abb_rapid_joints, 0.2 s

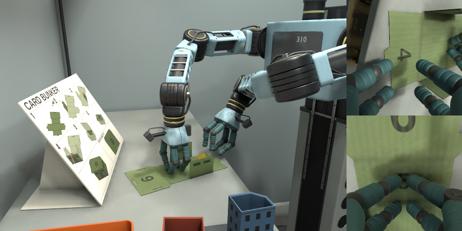R joints 93 5 -118 66 -76 66 -38, 523 -11 816, 1 0 -100, 9 -100 0, 4, tips 19 -10 131, 19 10 131, -19 10 131, -19 -11 131. L joints 81 3 -109 114 -136 94 122, 371 -44 838, 56 5 -83, 82 8 56, 26, tips 19 21 131, 19 -21 131, -19 -21 131, -19 21 131. Torso joints 664. Base. Camera 804 670 1204, -36 -88 -29, -92 39 -2
T_ROB_R: MoveAbsJ [92.7,4.6,-117.7,65.6,-75.7,66.2,-37.6], vmax, fine, tool0;
T_ROB_R: g_MoveTo 4.5;
T_ROB_R: Set_thumb [18.6,-10.4,130.7];
T_ROB_R: Set_index [18.6,10.3,130.8];
T_ROB_R: Set_middle [-18.6,10.1,130.7];
T_ROB_R: Set_ring [-18.6,-11.0,130.7];
T_ROB_L: MoveAbsJ [81.0,3.1,-108.9,113.6,-136.0,94.1,122.2], vmax, fine, tool0;
T_ROB_L: g_MoveTo 25.7;
T_ROB_L: Set_thumb [18.6,20.9,131.2];
T_ROB_L: Set_index [18.6,-21.0,131.5];
T_ROB_L: Set_middle [-18.6,-20.6,130.9];
T_ROB_L: Set_ring [-18.6,20.7,131.4];
Set_torso [664.4];
Set_base [0.0,0.0,0.0];

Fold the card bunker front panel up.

T_ROB_R: MoveAbsJ [92.4,4.5,-117.8,65.3,-75.8,65.9,-37.7], vmax, fine, tool0;
T_ROB_R: g_MoveTo 4.6;
T_ROB_R: Set_thumb [18.6,-10.5,130.8];
T_ROB_R: Set_index [18.6,10.3,131.8];
T_ROB_R: Set_middle [-18.6,10.3,131.8];
T_ROB_R: Set_ring [-18.6,-10.5,130.9];
T_ROB_L: MoveAbsJ [81.0,3.2,-108.7,113.5,-135.8,93.9,121.9], vmax, fine, tool0;
T_ROB_L: g_MoveTo 26.4;
T_ROB_L: Set_thumb [18.6,21.2,131.1];
T_ROB_L: Set_index [18.6,-21.1,132.0];
T_ROB_L: Set_middle [-18.6,-20.8,131.2];
T_ROB_L: Set_ring [-18.6,20.8,131.4];
Set_base [-0.2,0.0,0.0];
